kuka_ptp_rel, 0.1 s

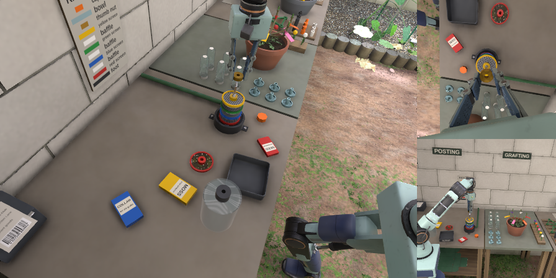R joints 61 50 51 71 -38 76 -122, 531 -326 226, 0 0 -100, 94 35 0, 30. Torso joints 314. Base. Camera 468 301 666, 13 -62 -78, -95 -30 8

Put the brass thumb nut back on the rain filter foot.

PTP_REL {A1 -0.05, A2 0.03, A3 -0.03, A4 -0.05, A5 -0.01, A6 0.02, A7 0.00}
GRIP(20.9)
